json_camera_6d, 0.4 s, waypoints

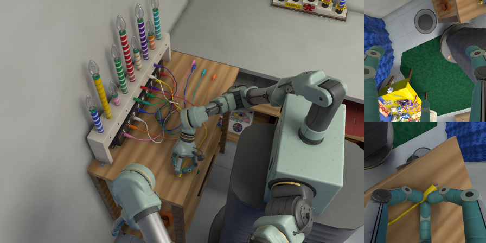R -7 202 1446, -17 90 39, -96 -7 -26, 8, tips 0 -12 132, 11 6 129, -9 6 132. L -97 273 962, 3 58 82, 27 -79 55, 142, tips 0 82 147, 71 -41 147, -71 -41 147. Base. Camera 1303, -3 -58 -82
{"right": {"position": [-0.007, 0.202, 1.446], "rotation": [0.203, 0.424, -0.883, -0.964, -0.071, -0.256], "gripper": 0.008, "thumb": [0.000, -0.012, 0.132], "index": [0.011, 0.006, 0.129], "middle": [-0.009, 0.006, 0.132]}, "left": {"position": [-0.097, 0.273, 0.962], "rotation": [-0.961, -0.208, 0.180, 0.274, -0.790, 0.549], "gripper": 0.142, "thumb": [0.000, 0.082, 0.147], "index": [0.071, -0.041, 0.147], "middle": [-0.071, -0.041, 0.147]}, "base": [0.000, 0.000, 0.000]}

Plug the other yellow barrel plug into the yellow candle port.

{"right": {"position": [-0.013, 0.170, 1.408], "rotation": [0.024, 0.430, -0.902, -0.957, -0.252, -0.146], "gripper": 0.000, "thumb": [0.000, -0.008, 0.130], "index": [0.008, 0.004, 0.130], "middle": [-0.004, 0.002, 0.129]}, "left": {"position": [-0.097, 0.273, 0.962], "rotation": [-0.961, -0.207, 0.181, 0.274, -0.789, 0.550], "gripper": 0.142, "thumb": [0.000, 0.082, 0.147], "index": [0.071, -0.041, 0.147], "middle": [-0.071, -0.041, 0.147]}, "base": [0.000, 0.000, 0.000]}
